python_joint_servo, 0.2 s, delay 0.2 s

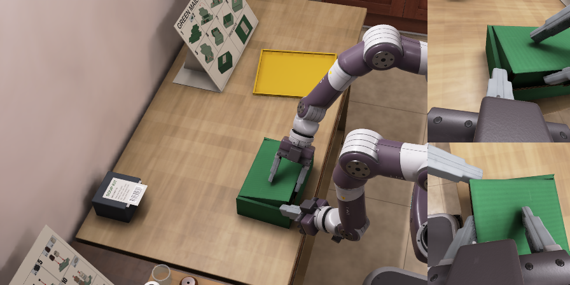R joints -15 39 21 92 -103 -32 33, 493 47 113, 15 58 -80, 98 -1 18, 68. L joints -1 22 62 105 -14 -72 -3, 464 129 96, 86 -25 -45, -28 -96 0, 0. Torso joints 716. Base. Camera 201 1067 1489, 29 -60 -75, -93 -36 -7
right.servo_j([-0.259, 0.675, 0.370, 1.601, -1.797, -0.564, 0.574])
right.gripper.move(0.068)
left.servo_j([-0.017, 0.380, 1.086, 1.828, -0.253, -1.252, -0.045])
left.gripper.move(0.000)
torso.move(0.716)
base.move(0.000, 0.000, 0.000)

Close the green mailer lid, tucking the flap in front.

right.servo_j([-0.269, 0.657, 0.395, 1.627, -1.761, -0.554, 0.551])
right.gripper.move(0.094)
left.servo_j([-0.023, 0.391, 1.082, 1.821, -0.245, -1.230, -0.045])
torso.move(0.715)
